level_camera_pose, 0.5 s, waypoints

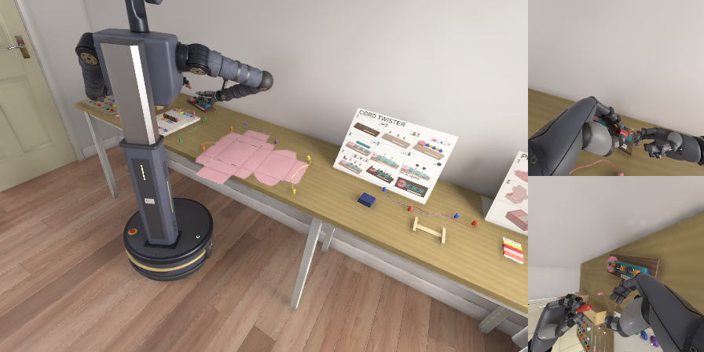R -354 597 1635, -99 0 12, 9 63 77, 27, tips 15 26 125, 23 68 126, 6 68 125, -10 40 66, -22 40 60. L -438 552 1665, 81 58 -13, -16 0 -99, 7, tips 15 -35 124, 24 -57 126, 6 -57 125, -10 -41 61, -21 -40 55. Base. Camera 723, 5 59 81, 100 -8 0
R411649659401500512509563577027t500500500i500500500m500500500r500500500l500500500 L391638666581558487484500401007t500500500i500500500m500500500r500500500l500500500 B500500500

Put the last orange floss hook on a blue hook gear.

Rl501499499 L394641661598512487486501401000t501495499i500503499m500503498r500499499
